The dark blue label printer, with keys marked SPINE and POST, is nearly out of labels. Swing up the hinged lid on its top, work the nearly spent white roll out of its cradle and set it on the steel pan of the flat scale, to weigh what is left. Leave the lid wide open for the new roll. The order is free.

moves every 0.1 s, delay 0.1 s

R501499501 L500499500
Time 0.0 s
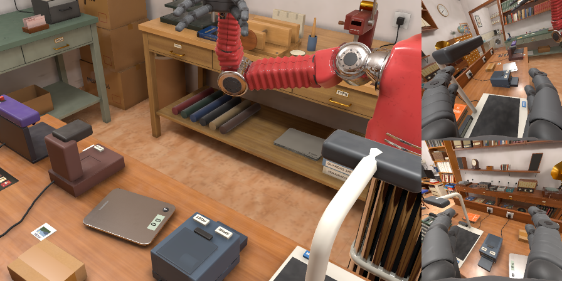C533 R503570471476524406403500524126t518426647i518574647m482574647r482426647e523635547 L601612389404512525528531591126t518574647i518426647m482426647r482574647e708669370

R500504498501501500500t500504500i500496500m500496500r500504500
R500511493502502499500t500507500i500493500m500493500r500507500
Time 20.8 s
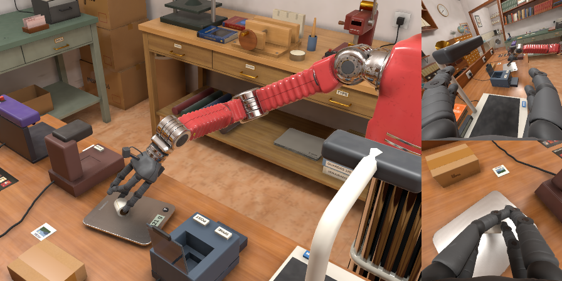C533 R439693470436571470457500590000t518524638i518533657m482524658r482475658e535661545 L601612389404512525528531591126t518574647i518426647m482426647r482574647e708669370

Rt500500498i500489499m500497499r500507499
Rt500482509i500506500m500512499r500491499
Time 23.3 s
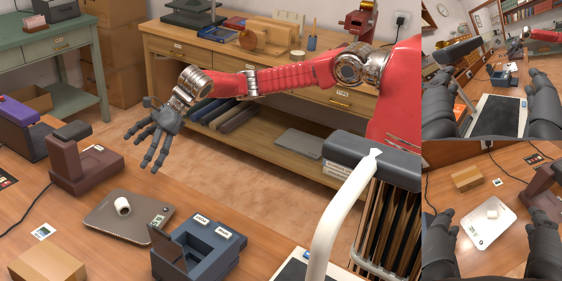C533 R455660477436571470456500590126t518426647i518574647m482574647r482426647e535649559 L601612389404512525528531591126t518574647i518426647m482426647r482574647e708669370

hold
R501499500
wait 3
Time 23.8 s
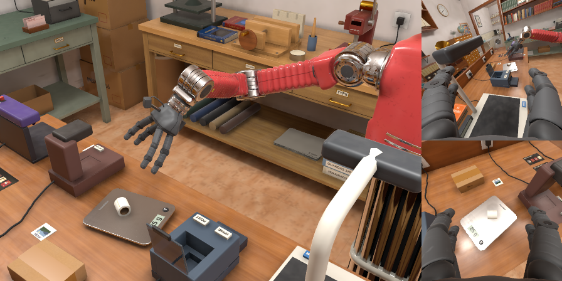C533 R455660477436571470456500590126t518426647i518574647m482574647r482426647e535649559 L601612389404512525528531591126t518574647i518426647m482426647r482574647e708669370

hold
hold
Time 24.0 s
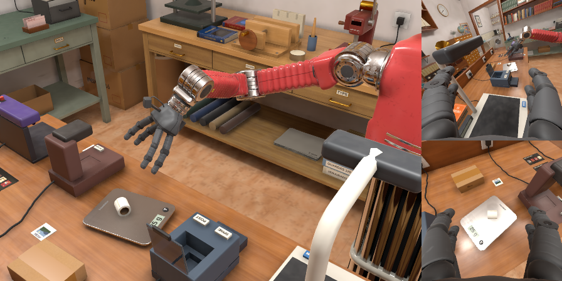C533 R455660477436571470456500590126t518426647i518574647m482574647r482426647e535649559 L601612389404512525528531591126t518574647i518426647m482426647r482574647e708669370

hold
hold
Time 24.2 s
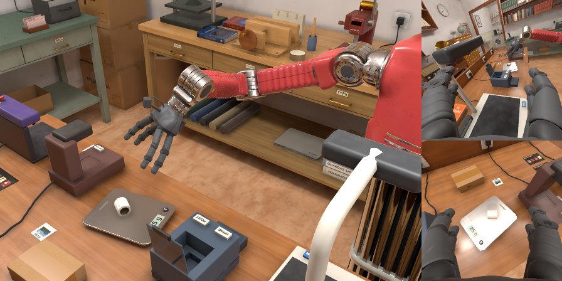C533 R455660477436571470456500590126t518426647i518574647m482574647r482426647e535649559 L601612389404512525528531591126t518574647i518426647m482426647r482574647e708669370

hold
hold
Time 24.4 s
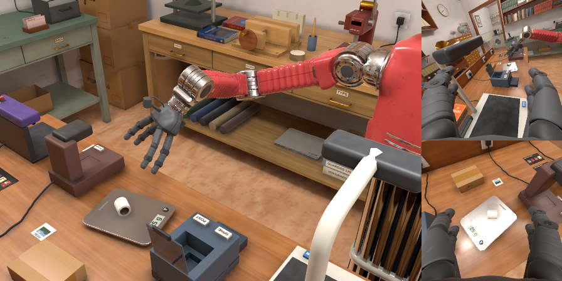C533 R455660477436571470456500590126t518426647i518574647m482574647r482426647e535649559 L601612389404512525528531591126t518574647i518426647m482426647r482574647e708669370

done
